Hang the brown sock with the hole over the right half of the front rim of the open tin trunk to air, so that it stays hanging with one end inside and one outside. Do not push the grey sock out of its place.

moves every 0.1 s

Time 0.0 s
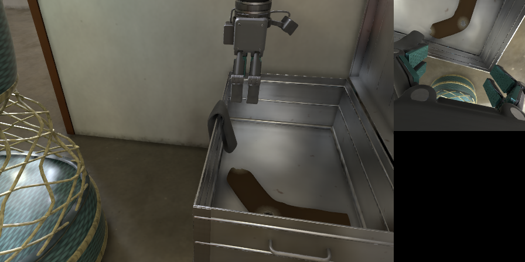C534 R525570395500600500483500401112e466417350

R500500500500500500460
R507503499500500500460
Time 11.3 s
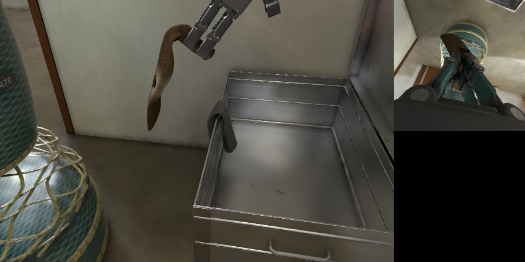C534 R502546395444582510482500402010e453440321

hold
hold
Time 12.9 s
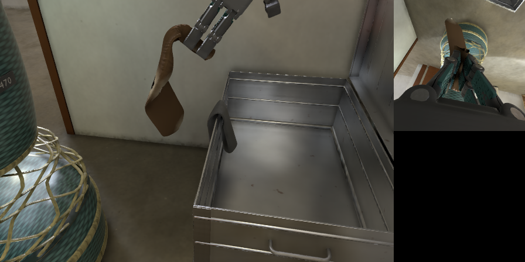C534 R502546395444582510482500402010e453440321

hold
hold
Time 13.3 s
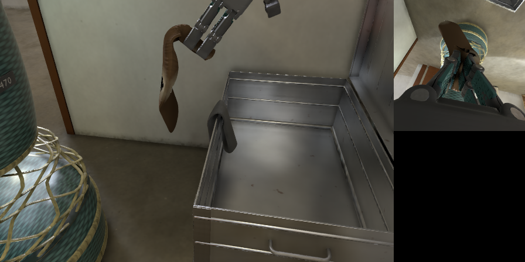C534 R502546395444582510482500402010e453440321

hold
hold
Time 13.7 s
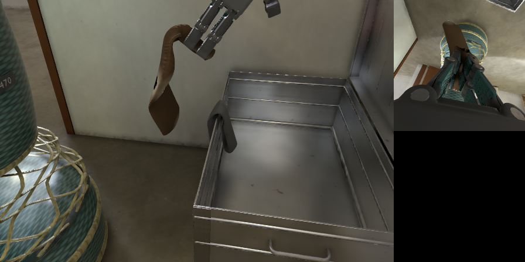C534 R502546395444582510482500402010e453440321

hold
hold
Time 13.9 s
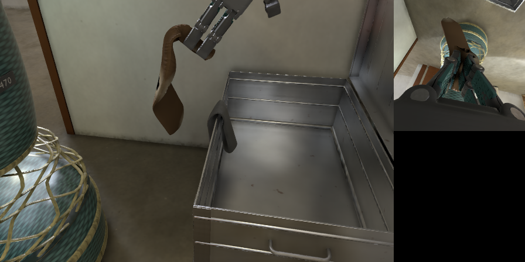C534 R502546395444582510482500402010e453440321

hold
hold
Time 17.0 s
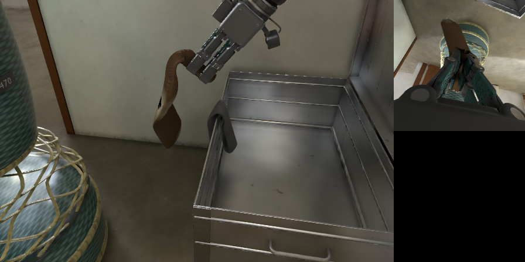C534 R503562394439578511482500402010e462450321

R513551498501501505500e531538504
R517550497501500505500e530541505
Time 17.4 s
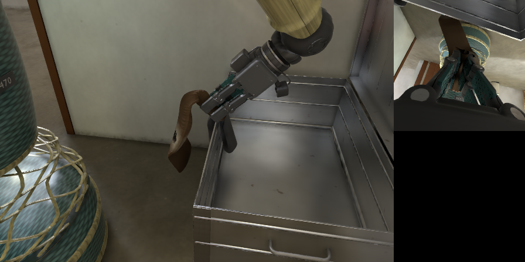C534 R511583393432573512482500402010e476469324

R525546495501500505500e526549506
R524546495501500505500e524550508
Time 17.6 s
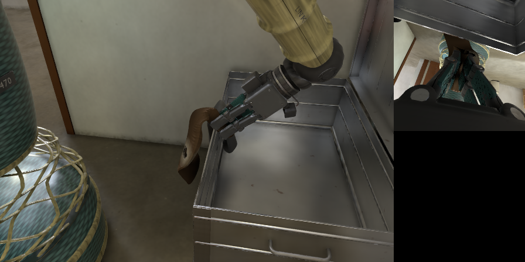C534 R516593392429570513482500402010e482480325

R521548496501500505500e521551508
R516546497501500504500e518549507
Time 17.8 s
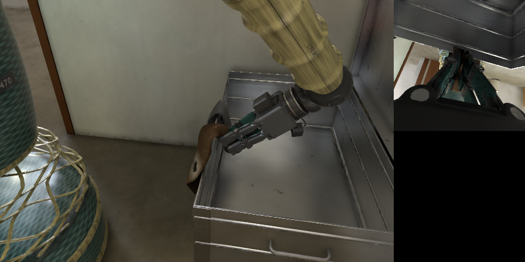C534 R521604391427567513482500402010e486491327

R511544498500500504500
R506539498501500504500
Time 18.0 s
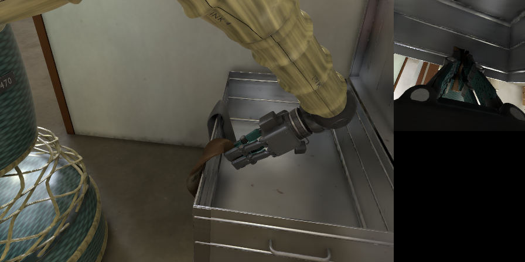C534 R523613391424564514482500402010e490501329

R502537500501500504500
R499537500500500503500
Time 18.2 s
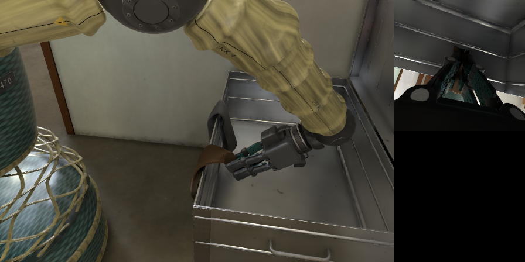C534 R524622391422561514482500402010e492510330

R496536501500500503500
R495531501501500503500
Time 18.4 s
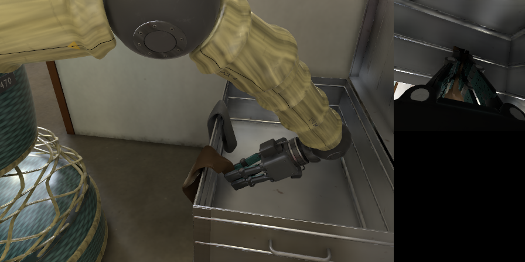C534 R523630391421559514482499402010e493517332

R495525501501500502500
R497515501500500501500
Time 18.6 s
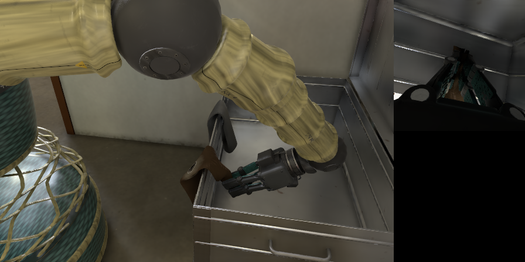C534 R522635391420558515482500402010e494522333

hold
hold
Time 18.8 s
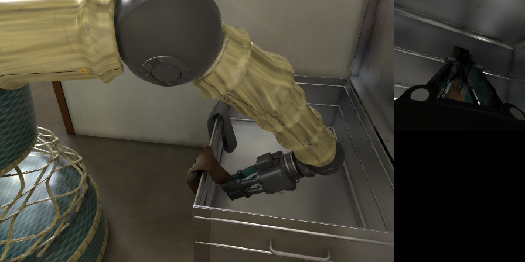C534 R522637391419557515482500402010e494523333

hold
hold
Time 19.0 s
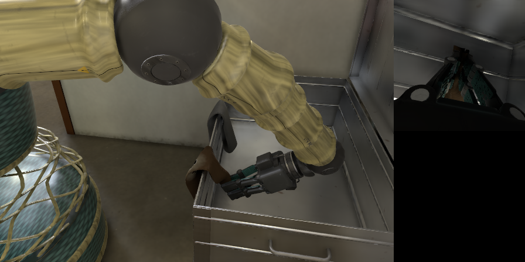C534 R522637391419558515482500402010e494523333

hold
hold
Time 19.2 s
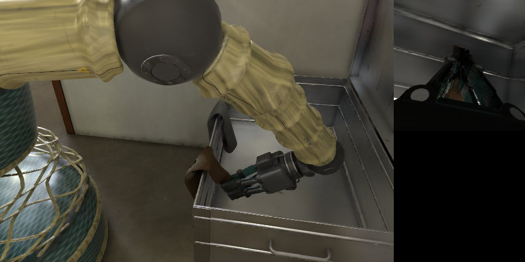C534 R522637391419557515482500402010e494523333

hold
hold
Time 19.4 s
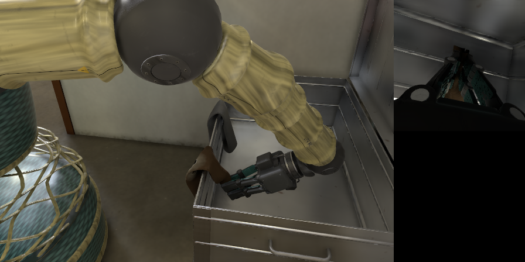C534 R522637391419557515482500402010e494523333

hold
hold
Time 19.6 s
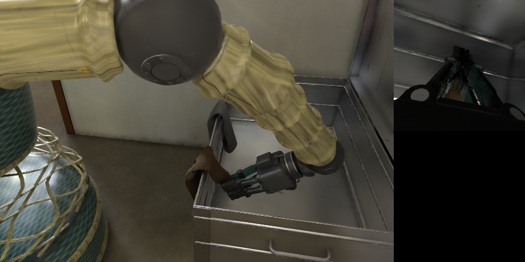C534 R522637391419557515482500402010e494523333

R499500500500500500540
R499500500500500500540
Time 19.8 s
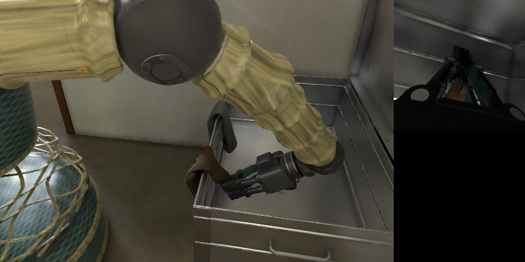C534 R522637391420558515482500402011e494523333

R500500500500500500540
R501500500500500500538
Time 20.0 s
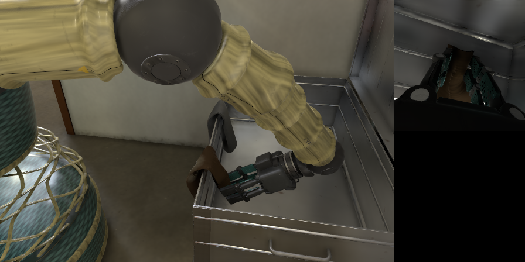C534 R522637391420558515482500402049e494523333

hold
hold
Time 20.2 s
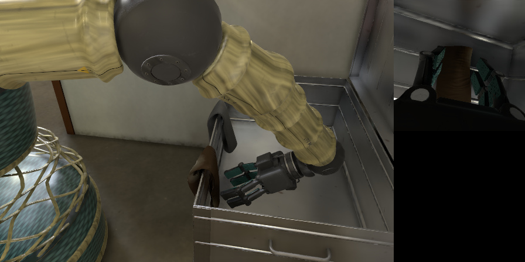C534 R522637391419558515482500402065e494523333

R501498499
R508494498500500498500e500498497
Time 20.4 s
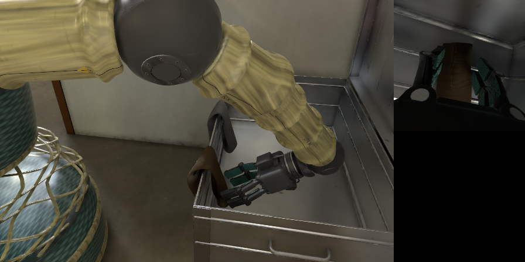C534 R522637391419557515482500402065e494523333

R517487497499500496500e499493498
R524478495499500494500
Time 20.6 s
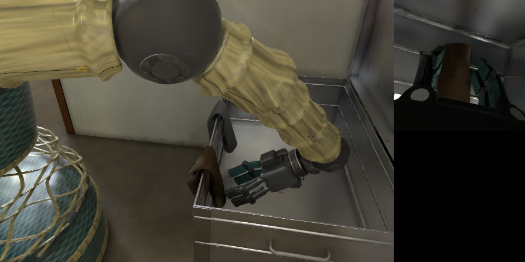C534 R526634390421560514482500402065e494522332

R529471495498500492500
R527464495498500491500
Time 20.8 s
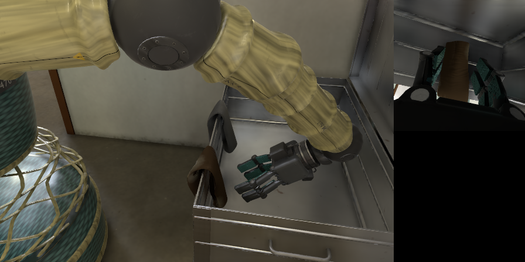C534 R532628389425564514482500402065e493517333

R523459496498500491500
R518456496498500491500
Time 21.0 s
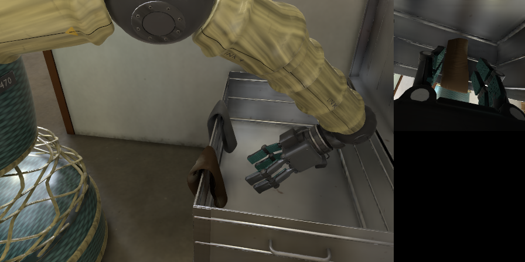C534 R537619388429570513482500402065e492509333

R515455497498500491500
R513454498499500491500e489461495
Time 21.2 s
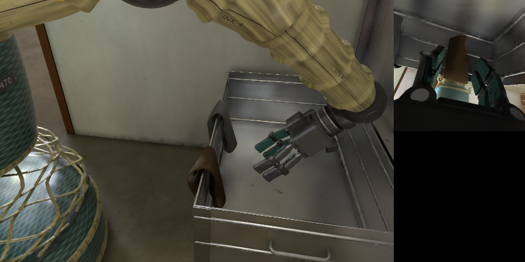C534 R540609388434575512482499402065e490500333

R512455498499500492500e488464495
R510461498499500493500e490470497
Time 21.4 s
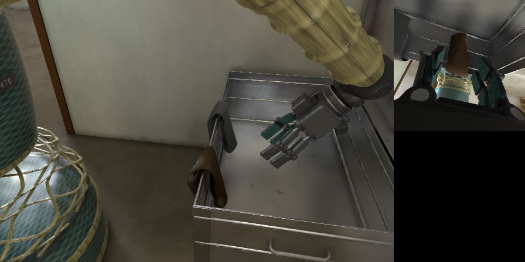C534 R543599387439579511482500402065e487492331

R508469498499500495500
R504483499499500497500
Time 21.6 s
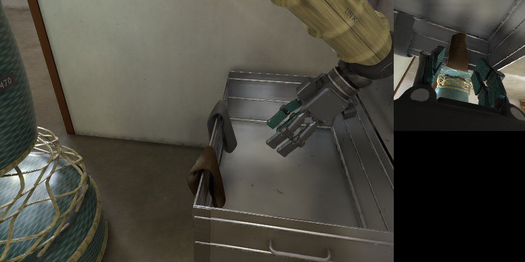C534 R545592387443581511482500402065e485487331

R501495500
hold
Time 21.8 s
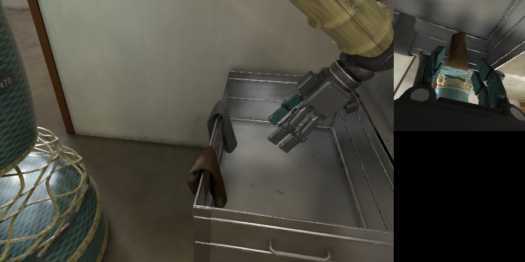C534 R545591387444582510482500402065e485485331

hold
hold
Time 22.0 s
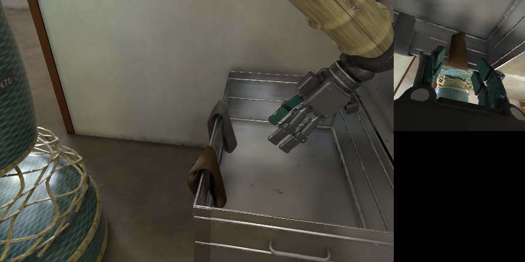C534 R545591387444582510482500402065e485485331

hold
hold
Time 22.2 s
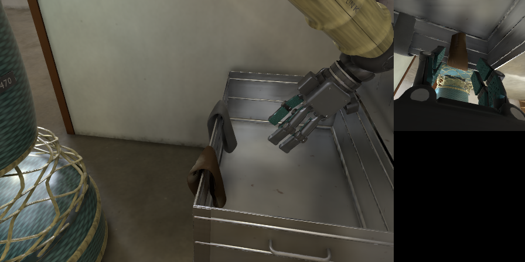C534 R545591387444582510482500402065e485485331

hold
hold
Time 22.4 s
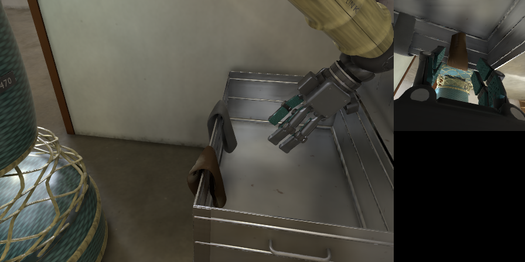C534 R545591387444582510482500402065e485485331

hold
hold
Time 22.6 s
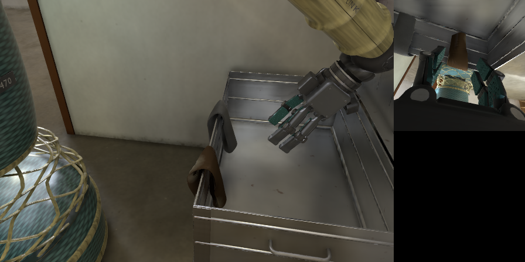C534 R545591387444582510482500402065e485485331

done
